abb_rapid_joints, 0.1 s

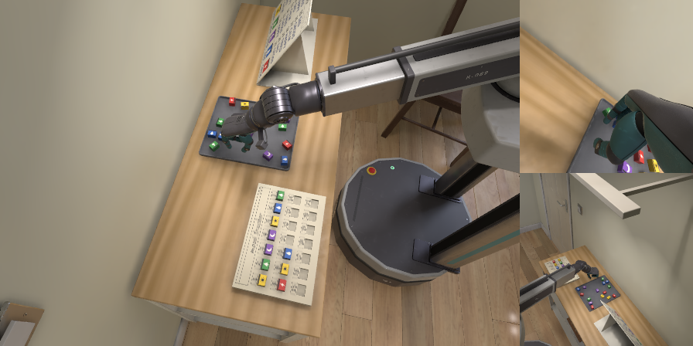R joints -26 78 157 -19 -46 33, 717 295 71, -1 0 -100, 100 5 -1, 13, tips 15 25 122, 15 70 123, 6 36 87, -9 31 78, -19 32 70. Torso joints 705. Base. Camera 496 779 855, 14 -47 -87, -95 -31 1
MoveAbsJ [-26.1,78.0,157.3,-19.5,-45.7,33.0], vmax, fine, tool0;
g_MoveTo 13.4;
Set_thumb [14.8,24.7,122.1];
Set_index [14.9,69.6,122.6];
Set_middle [6.2,36.5,86.9];
Set_ring [-9.1,31.3,78.0];
Set_little [-18.6,32.5,70.2];
Set_torso [704.6];
Set_base [0.0,0.0,0.0];

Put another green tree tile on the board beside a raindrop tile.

MoveAbsJ [-21.9,78.3,172.7,-16.9,-44.3,28.3], vmax, fine, tool0;
Set_thumb [14.4,25.2,121.6];
Set_index [14.7,70.2,122.6];
Set_middle [6.1,36.4,86.9];
Set_ring [-9.2,31.1,77.5];
Set_little [-18.0,32.8,70.8];
